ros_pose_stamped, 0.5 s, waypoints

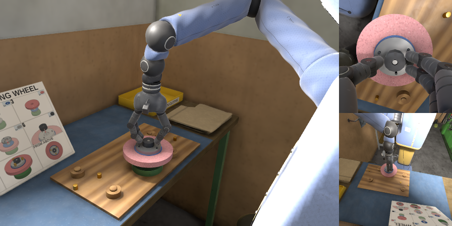R 634 -119 138, 1 1 -100, 88 48 1, 41, tips 0 -34 176, 15 28 177, -15 31 178. Base. Camera 55 511 632, 56 -71 -42, -76 -64 7
pose: {position: {x: 0.6338, y: -0.1185, z: 0.1384}, orientation: {x: 0.510, y: 0.860, z: 0.005, w: 0.003}}
gripper: {position: 0.0407}
thumb: {thumb_x: 0.0000, thumb_y: -0.0338, thumb_z: 0.1760}
index: {index_x: 0.0152, index_y: 0.0278, index_z: 0.1771}
middle: {middle_x: -0.0152, middle_y: 0.0311, middle_z: 0.1782}
base: {forward: 0.0000, left: 0.0000, turn_left: 0.000}

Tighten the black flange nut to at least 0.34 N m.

pose: {position: {x: 0.6333, y: -0.1192, z: 0.1409}, orientation: {x: 0.499, y: 0.867, z: 0.006, w: 0.003}}
gripper: {position: 0.0451}
thumb: {thumb_x: 0.0000, thumb_y: -0.0348, thumb_z: 0.1770}
index: {index_x: 0.0152, index_y: 0.0329, index_z: 0.1779}
middle: {middle_x: -0.0152, middle_y: 0.0335, middle_z: 0.1782}
